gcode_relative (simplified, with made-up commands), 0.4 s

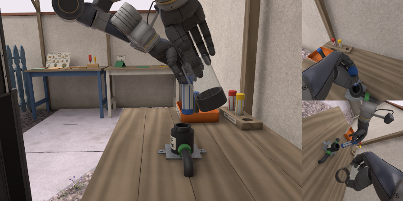R 456 -203 1117, 45 0 -89, 8 100 4, 46, tips 16 18 124, 22 79 125, 5 79 125, -12 73 121, -28 74 109. L 471 9 1070, 37 -39 -84, -73 -69 -1, 26, tips 16 -28 124, 20 -68 125, 3 -70 125, -12 -64 122, -28 -66 109. Base. Camera 371 -661 1156, -1 98 -22, 100 0 -2

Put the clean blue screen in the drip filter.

T1 G91 G1 X-0.1 Y-0.3 Z0.0 A0.0 B0.0 C0.0 S31.1
T2 G91 G1 X-13.2 Y-10.5 Z-15.5 A0.2 B0.4 C-2.4 S10.5
